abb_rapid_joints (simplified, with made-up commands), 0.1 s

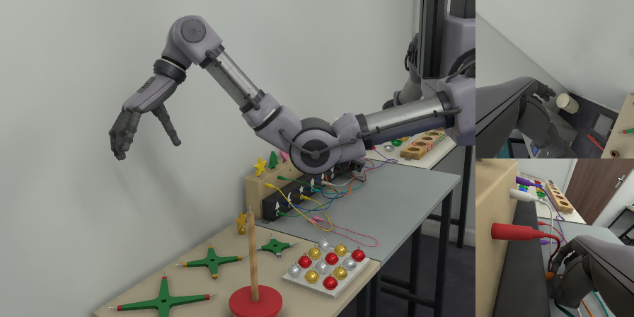R joints -1 46 43 18 -69 140, 184 -801 16, 16 -22 -96, -90 -43 -5, 0, tips 13 38 108, 21 51 111, 5 45 63, -12 43 56, -28 40 50. L joints 69 2 73 158 109 -166, 694 237 497, -6 9 -99, -86 -51 1, 96, tips 15 12 123, 26 -105 124, 5 -106 125, -16 -106 122, -40 -102 103. Torso joints 519. Base. Camera 413 1183 806, 10 -94 -34, -99 -9 -6
T_ROB_R: MoveAbsJ [-0.7,46.3,43.2,17.5,-69.2,140.4], v10, fine, tool0;
T_ROB_R: g_MoveTo 0.0;
T_ROB_R: Set_thumb [12.9,37.8,108.0];
T_ROB_R: Set_index [21.2,51.4,110.7];
T_ROB_R: Set_middle [5.0,44.7,62.8];
T_ROB_R: Set_ring [-11.8,43.4,55.6];
T_ROB_R: Set_little [-27.7,40.1,50.3];
T_ROB_L: MoveAbsJ [68.9,1.7,72.6,157.7,109.2,-166.0], v10, fine, tool0;
T_ROB_L: g_MoveTo 96.0;
T_ROB_L: Set_thumb [15.0,12.0,123.1];
T_ROB_L: Set_index [25.9,-105.4,124.4];
T_ROB_L: Set_middle [5.0,-106.2,125.3];
T_ROB_L: Set_ring [-16.1,-106.3,121.7];
T_ROB_L: Set_little [-39.7,-102.0,103.2];
Set_torso [518.6];
Set_base [0.0,0.0,0.0];

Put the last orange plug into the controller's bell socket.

T_ROB_R: MoveAbsJ [-4.4,47.2,47.4,19.4,-70.3,142.3], v200, fine, tool0;
T_ROB_R: Set_thumb [15.4,33.2,108.0];
T_ROB_R: Set_index [22.2,58.9,109.2];
T_ROB_R: Set_middle [5.0,43.7,71.0];
T_ROB_R: Set_ring [-11.8,40.2,63.8];
T_ROB_R: Set_little [-26.7,36.9,56.0];
T_ROB_L: MoveAbsJ [68.9,1.7,72.7,157.7,109.3,-166.0], v10, fine, tool0;
Set_base [0.1,0.0,0.0];
